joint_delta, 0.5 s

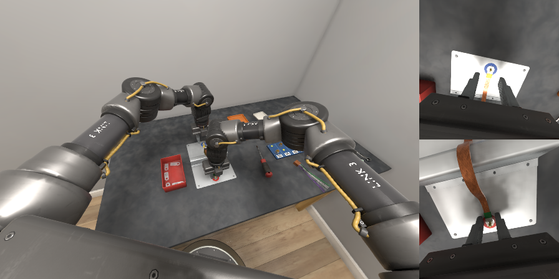R joints 87 -9 -112 83 -68 -2 155, 459 49 14, 2 1 -100, 47 -88 0, 26. L joints 90 7 -114 55 -69 13 -13, 641 146 50, 1 -2 -100, 45 -89 2, 42. Torso joints 735. Base. Camera 128 14 630, 66 12 -74, 18 -98 0

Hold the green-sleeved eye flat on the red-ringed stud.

R500501500500501500499501 L553668575831528302634503 B500500500
